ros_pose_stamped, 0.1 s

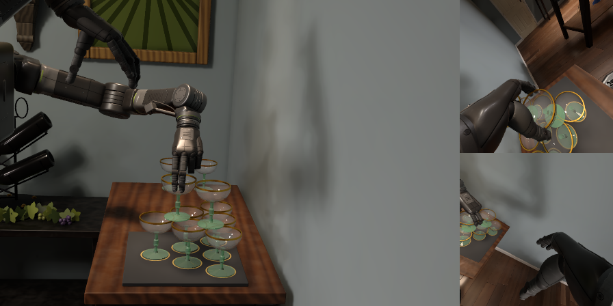R 373 -292 501, 0 0 -100, 100 0 0, 96, tips 15 -12 123, 21 106 124, 4 106 125, -13 107 122, -28 104 102. L 518 19 213, 0 -1 -100, -1 100 -1, 87, tips 15 4 125, 24 -98 125, 6 -98 125, -10 -42 56, -22 -42 51. Camera 559 -1388 641, 6 97 -24, 100 -4 6
right_pose: {position: {x: 0.3734, y: -0.2924, z: 0.5006}, orientation: {x: -0.707, y: -0.707, z: 0.000, w: 0.000}}
right_gripper: {position: 0.0960}
right_thumb: {thumb_x: 0.0150, thumb_y: -0.0120, thumb_z: 0.1231}
right_index: {index_x: 0.0211, index_y: 0.1056, index_z: 0.1242}
right_middle: {middle_x: 0.0039, middle_y: 0.1063, middle_z: 0.1253}
right_ring: {ring_x: -0.0125, ring_y: 0.1067, ring_z: 0.1216}
right_little: {little_x: -0.0282, little_y: 0.1044, little_z: 0.1022}
left_pose: {position: {x: 0.5184, y: 0.0188, z: 0.2127}, orientation: {x: 0.003, y: -1.000, z: 0.003, w: 0.001}}
left_gripper: {position: 0.0867}
left_thumb: {thumb_x: 0.0149, thumb_y: 0.0036, thumb_z: 0.1245}
left_index: {index_x: 0.0239, index_y: -0.0979, index_z: 0.1254}
left_middle: {middle_x: 0.0061, middle_y: -0.0982, middle_z: 0.1253}
left_ring: {ring_x: -0.0100, ring_y: -0.0417, ring_z: 0.0561}
left_little: {little_x: -0.0219, little_y: -0.0421, little_z: 0.0507}

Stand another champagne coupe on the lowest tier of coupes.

right_pose: {position: {x: 0.3732, y: -0.2924, z: 0.5008}, orientation: {x: -0.707, y: -0.707, z: 0.000, w: 0.000}}
left_pose: {position: {x: 0.5182, y: 0.0186, z: 0.2180}, orientation: {x: 0.003, y: -1.000, z: 0.003, w: 0.001}}
left_gripper: {position: 0.0911}
left_thumb: {thumb_x: 0.0149, thumb_y: 0.0071, thumb_z: 0.1240}
left_index: {index_x: 0.0239, index_y: -0.1005, index_z: 0.1254}
left_middle: {middle_x: 0.0061, middle_y: -0.1022, middle_z: 0.1253}
left_ring: {ring_x: -0.0104, ring_y: -0.0424, ring_z: 0.0558}
left_little: {little_x: -0.0215, little_y: -0.0421, little_z: 0.0506}
